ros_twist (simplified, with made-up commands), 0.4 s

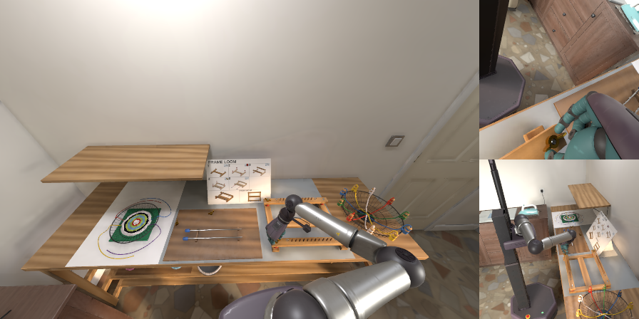R 380 -120 81, 6 -16 -99, -38 91 -17, 13, tips 15 27 124, 15 66 125, 6 43 74, -10 40 66, -21 39 60. Base. Camera 27 135 889, 78 -15 -60, -19 -98 0

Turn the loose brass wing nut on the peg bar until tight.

twist: {linear: {x: -0.001, y: -0.003, z: 0.038}, angular: {x: 0.01, y: -0.01, z: 2.22}}
gripper: {position: 0.012}
thumb: {thumb_x: -0.002, thumb_y: -0.002, thumb_z: 0.001}
index: {index_x: 0.000, index_y: 0.000, index_z: 0.000}
middle: {middle_x: 0.000, middle_y: 0.000, middle_z: 0.000}
ring: {ring_x: 0.000, ring_y: 0.000, ring_z: 0.000}
little: {little_x: 0.000, little_y: 0.000, little_z: 0.000}
cmd_vel: {linear: {x: 0.000, y: 0.000}, angular: {z: 0.000}}
